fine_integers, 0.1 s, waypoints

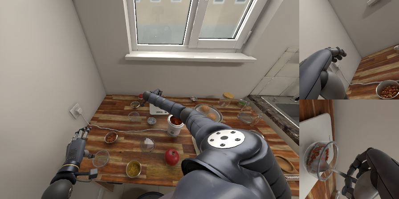R 593 -544 109, -36 -73 -59, 90 -44 0, 0, tips 18 35 106, 19 54 108, 7 44 65, -10 42 58, -21 41 52. L 497 44 174, 54 -37 -76, -73 24 -64, 96, tips 15 23 117, 21 -117 117, 4 -117 118, -13 -118 115, -27 -112 97. Base. Head -37 41. Camera 117 -50 681, 60 -45 -66, -60 -80 0
59295,-54356,10938,20683,12890,-10605,0,1794,3495,10641,1886,5351,10795,688,4419,6481,-985,4200,5791,-2125,4112,5227,49663,4446,17356,-15220,22644,-9399,9600,1529,2309,11708,2114,-11680,11743,374,-11713,11847,-1280,-11792,11491,-2735,-11165,9696,0,0,0,-6403,7171

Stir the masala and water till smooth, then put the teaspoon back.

59303,-56856,10938,20645,12899,-10592,82,1877,3953,10421,1979,4877,10515,684,4420,6472,-958,4152,5959,-2091,4117,5210,49668,4382,17373,-15249,22663,-9429,9600,1466,2325,11714,2067,-11748,11689,378,-11716,11841,-1275,-11796,11486,-2829,-11398,9541,0,-1,9,-6301,7176
